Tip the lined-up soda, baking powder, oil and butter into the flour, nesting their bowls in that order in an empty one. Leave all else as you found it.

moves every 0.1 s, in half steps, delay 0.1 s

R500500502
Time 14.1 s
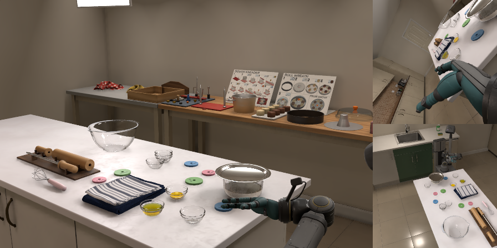C514 R529615502407486465462529588081t513490603i518589604m503590605e543647435

R500496502
R500488502e500488500
R500474502e500474500
R502460502e500460500
R500448502e500450500
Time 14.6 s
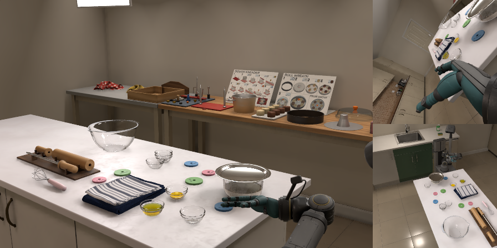C514 R529613502407486465462529588081t513490603i518589604m503590605e543644435

R500436502e502442502
R500434502e502440502
R500440502e502442500
R500444502e500444500
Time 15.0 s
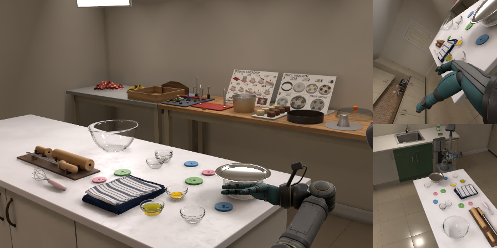C514 R529602502407486465462529588081t513490603i518589604m503590605e544634435

R500446502e500444500
R500444502e500444500
R500444502e500444500
R500444502e500444500
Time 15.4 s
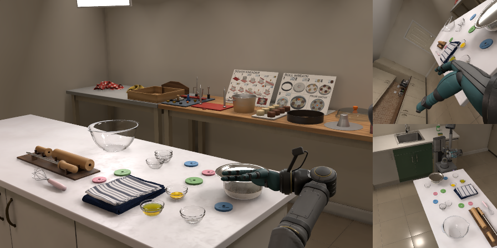C514 R529593502407486465462529588081t513490603i518589604m503590605e544625435

R500442502e500442500
R500440502e500442500
R500444502e500444500
R502446502e500446500
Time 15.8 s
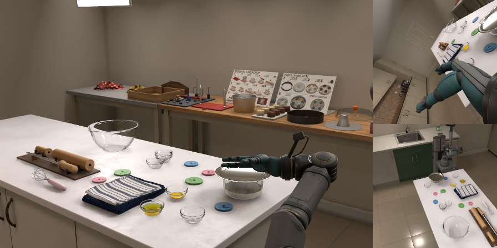C514 R529583502407486465462529588081t513490603i518589604m503590605e544616435

R502446502e500446500
R500446502e500446500
R500450502e500446500
R500458502e498450498
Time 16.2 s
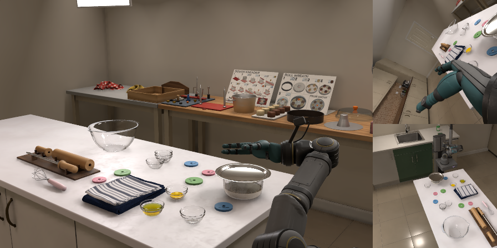C514 R529574502407486465462529588081t513490603i518589604m503590605e544607435

R500470502e498464498
hold
hold
hold
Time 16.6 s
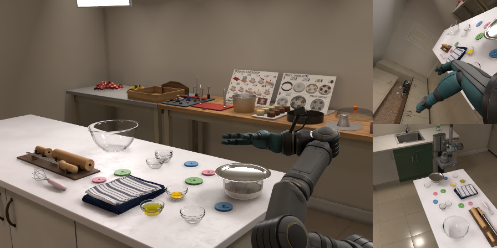C514 R529570502407486465462529588081t513490603i518589604m503590605e543602434

hold
R502498504
R501500510496500500500
R502504520490502497500
R505510533484502495500
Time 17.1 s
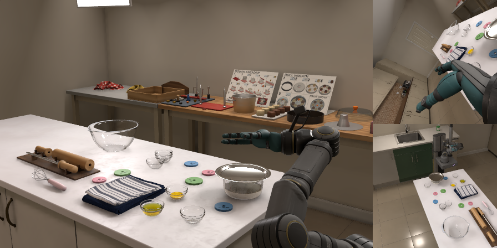C514 R530570503407486465462530588081t513490603i518589604m503590605e544601435

R506514543478502494500e510468521
R509520553471502491500e515456528
R512526561465502491500e523448534
R516530570459500488500e528442543
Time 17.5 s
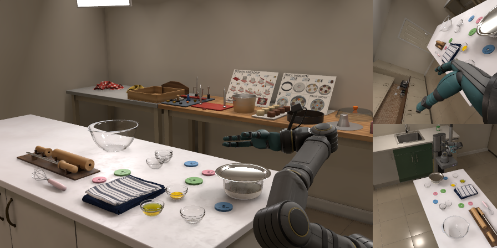C514 R531573511406485468465545582081t513490603i518589604m503590605e546595440

R517534572455498488500e536436550
R522536570453496488500e543434556
R524536567451492487500e553430559
R527534559451488487500e566430562
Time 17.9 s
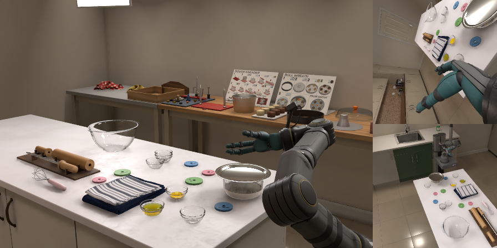C514 R534579523406483470467567566081t513490603i518589604m503590605e552584449

R529528551455484488500e578432564
R534520543459480486500e591436563
R533512531470472481500e603442562
R531504515487460471500e611450557
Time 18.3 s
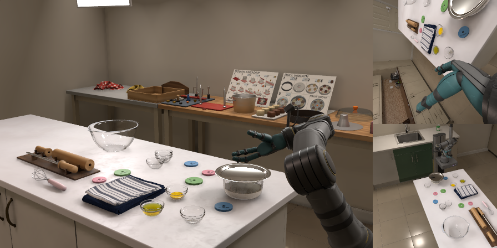C514 R539583530409482463466584543081t513490603i518589604m503590605e567573459

R524498498512448453500e606462546
R519492486544440438500e587474534
R519486486571434426500e562486522
R523474494590434420500e543492514
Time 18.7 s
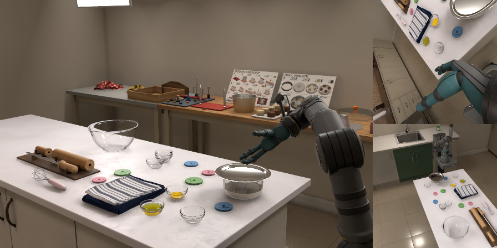C514 R543584528425518436479585549081t513490603i518589604m503590605e583567466

R531456507600434419500e529496509
R539438518602440423500e524496506
R542426524597446429500e522496504
R538430524587452434500e522498500
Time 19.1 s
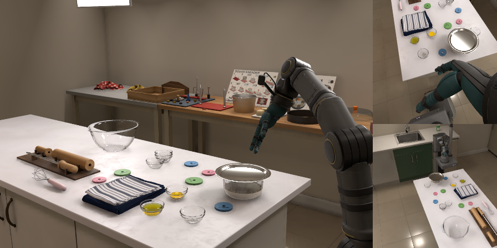C514 R551578530471578445487553584081t513490603i518589604m503590605e587567468

R522450522574454441500e522496496
R501478514557454445500e525496492
R479504506545454448500e525496490
R460518496539454451500e525496488
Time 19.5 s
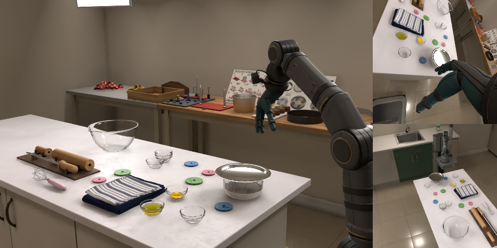C514 R554573533511596476475526593081t513490603i518589604m503590605e591566467

R449522485536452455500e525498488
R444516477538452459500e525498486
R441508470540452464500e523498486
R443500469539456468500
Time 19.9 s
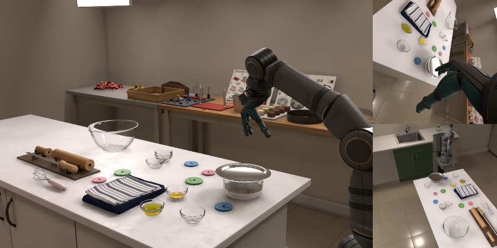C514 R546576531537593504455515588081t513490603i518589604m503590605e595566464

R447492467539458473500
R451488465536462477500
R457484468532468483500
R465484471527474486500
